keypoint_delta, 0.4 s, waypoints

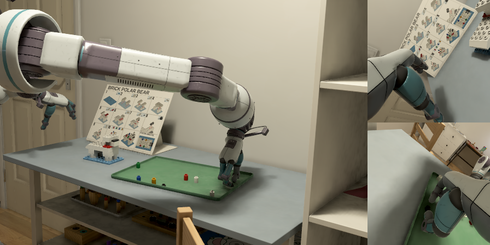R 182 556 1633, 0 100 0, -51 0 -86, 13, tips 24 35 133, 26 81 136, 8 54 93. L -540 426 2050, -11 88 47, -75 24 -62, 119, tips 22 14 152, 30 -130 154, 6 -130 154. Camera 567, 1 20 98, 100 -3 0

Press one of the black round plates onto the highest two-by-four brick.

R500511500502501504498501496t500500500i500500500m500501500 L500500500
